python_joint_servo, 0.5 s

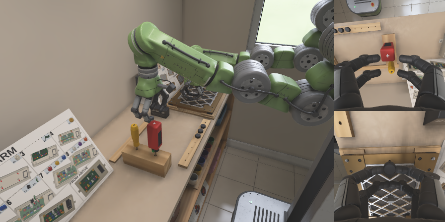R joints -6 10 62 22 38 -116 45, 586 -144 71, 0 0 -100, 100 0 0, 20, tips 18 -17 130, 18 19 130, -18 6 130, -18 -6 130. L joints 14 17 79 20 111 159 0, 568 323 264, 0 0 -100, 12 99 0, 36, tips 19 26 131, 18 -26 131, -18 -26 131, -18 26 131. Torso joints 794. Base. Camera 259 820 676, 37 -74 -56, -90 -44 -3
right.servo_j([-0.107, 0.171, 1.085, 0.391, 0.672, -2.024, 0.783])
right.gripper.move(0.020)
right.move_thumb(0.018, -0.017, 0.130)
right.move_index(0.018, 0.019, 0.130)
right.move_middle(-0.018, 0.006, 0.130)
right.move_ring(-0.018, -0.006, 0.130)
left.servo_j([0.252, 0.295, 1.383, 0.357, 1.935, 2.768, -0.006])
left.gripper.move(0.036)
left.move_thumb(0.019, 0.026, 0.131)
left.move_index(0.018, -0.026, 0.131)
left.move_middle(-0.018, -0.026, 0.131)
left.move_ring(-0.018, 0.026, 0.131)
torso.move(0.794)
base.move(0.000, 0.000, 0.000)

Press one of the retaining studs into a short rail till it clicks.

right.servo_j([-0.106, 0.186, 1.008, 0.397, 0.629, -1.943, 0.739])
right.gripper.move(0.005)
right.move_thumb(0.018, -0.009, 0.126)
right.move_index(0.018, 0.005, 0.124)
right.move_middle(-0.018, -0.004, 0.123)
right.move_ring(-0.018, 0.005, 0.123)
